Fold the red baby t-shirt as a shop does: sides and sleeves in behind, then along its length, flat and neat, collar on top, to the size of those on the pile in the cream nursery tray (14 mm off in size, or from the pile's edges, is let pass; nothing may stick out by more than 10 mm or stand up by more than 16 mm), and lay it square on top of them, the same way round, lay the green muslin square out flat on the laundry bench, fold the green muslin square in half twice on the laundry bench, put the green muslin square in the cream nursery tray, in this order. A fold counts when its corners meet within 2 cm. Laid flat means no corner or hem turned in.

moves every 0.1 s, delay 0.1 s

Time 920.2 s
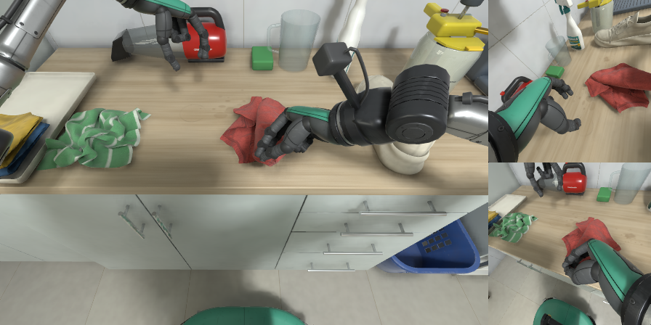C552 R508578317437575479492521597000t516547622i524553625m506554624r490543556l478542551e618546266 L469565373518597482429500430054t515488624i524418625m507419625r490460566l478461559e413551295 E500546

R487500506e490502515 B494486500
R487500506 B494486500
R486499506 B494486500
R485500505 L500500500 B494485500
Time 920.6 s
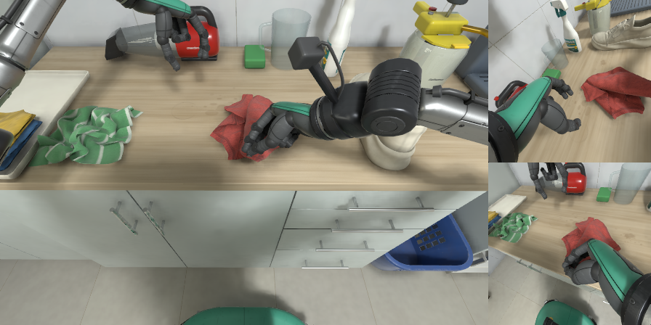C552 R502578320437575478492521597000t516547622i524553625m506554624r490543556l478542551e613548272 L469565373518597482429500430054t515488624i524418625m507419625r490460566l478461559e413551295 E500546

R485500505 B494485499
R487500506 B494486499
R487499506 B495487500
R487499505 B495488500
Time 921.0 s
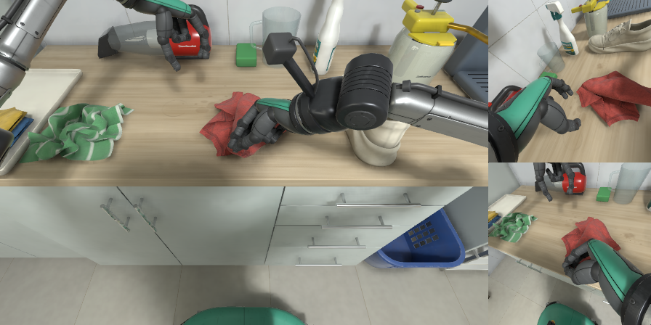C552 R496578322437575478492521597000t516547622i524553625m506554624r490543556l478542551e608550278 L469565373518597482429500430054t515488624i524418625m507419625r490460566l478461559e413551295 E500546

R488500504 B495489500
R490500504 B496490500
R492499503 B497491500
R494499503 B497493500
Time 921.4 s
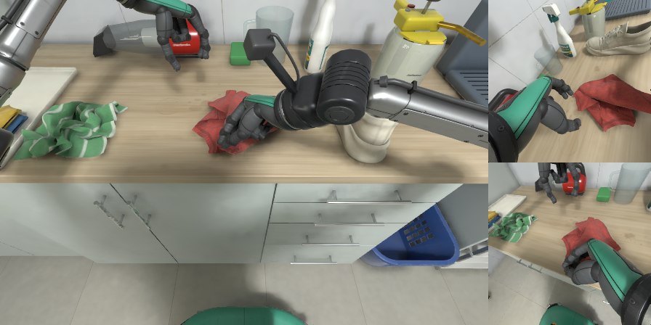C552 R491578324437575479492521597000t516547622i524553625m506554624r490543556l478542551e604551282 L469565373518597482429500430054t515488624i524418625m507419625r490460566l478461559e414551295 E500546

R495500502 B497495500
hold
hold
hold
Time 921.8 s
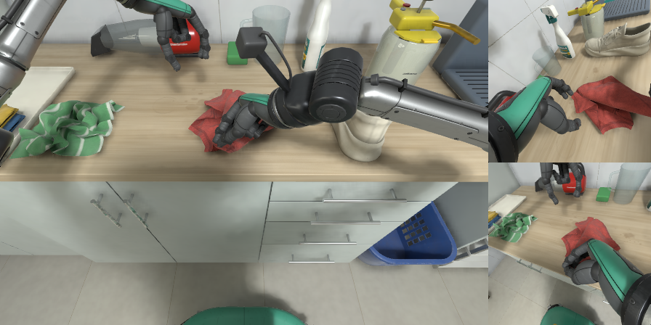C552 R489578325437575479492521597000t516547622i524553625m506554624r490543556l478542551e602552284 L469565373518597482429500430054t515488624i524418625m507419625r490460566l478461559e414551295 E500546

hold
hold
R500499500
hold
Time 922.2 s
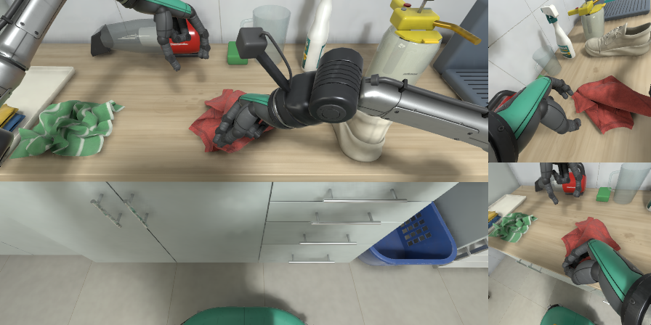C552 R489578325437575479492521597000t516547622i524553625m506554624r490543556l478542551e602552283 L469565373518597482429500430054t515488624i524418625m507419625r490460566l478461559e414551295 E500546

hold
L502500500
L512501498500502500500
L523503496499504499500
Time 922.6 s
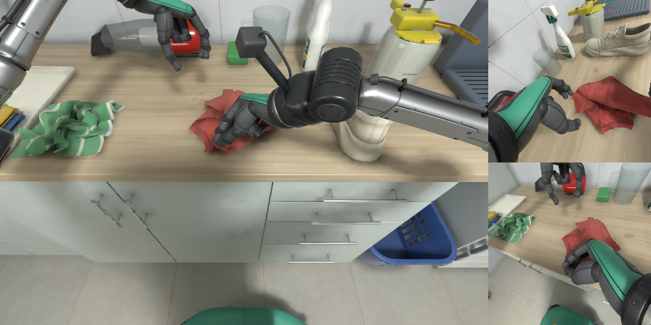C552 R489578325437575479492521597000t516547622i524553625m506554624r490543556l478542551e602552283 L470566373518597482429500430054t515488624i524418625m507419625r490460566l478461559e414551295 E500546

L531504496499505499500
L535505496499506499500i500501500m500501500
L537506495499507499500
L538507494499508499500t500499500m499500500
